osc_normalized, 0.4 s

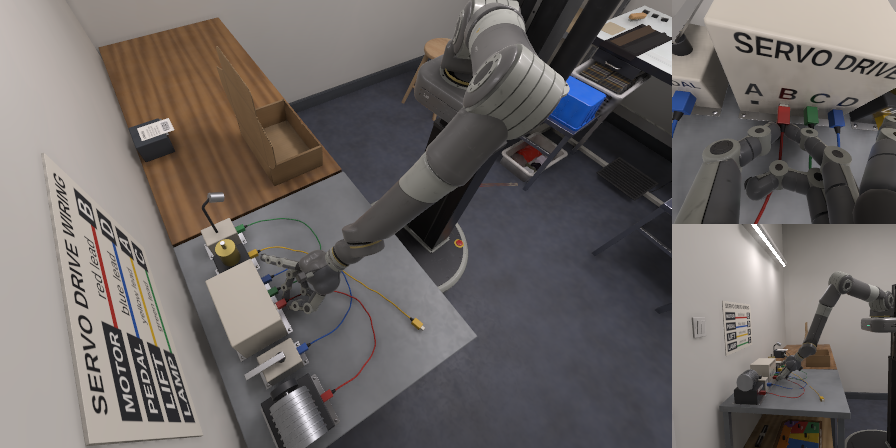R 714 101 846, 69 -18 -70, -11 -98 15, 4, tips 0 -17 176, 30 125 157, 0 10 178, -30 -25 119. Camera 800 399 1669, -33 -42 -84, -80 61 1

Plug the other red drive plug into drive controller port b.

[0.069, -0.003, 0.008, 0.000, 0.000, 0.000, 0.96, 0.000, 0.008, 0.006, 0.000, 0.000, 0.000, 0.000, 0.000, 0.000, 0.000, 0.000, 0.000]
